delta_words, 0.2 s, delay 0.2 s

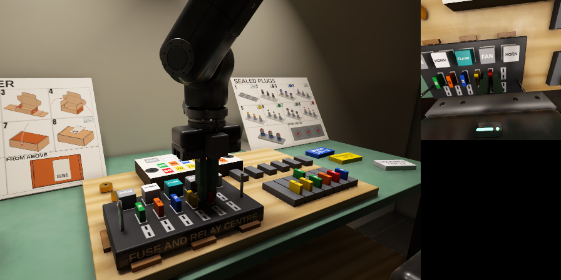R -6 201 413, 0 100 0, 87 0 49, 8. Camera 270, 0 25 97, 100 0 0

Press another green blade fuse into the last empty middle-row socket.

R up 2 near 1 tipaway 0 open 12
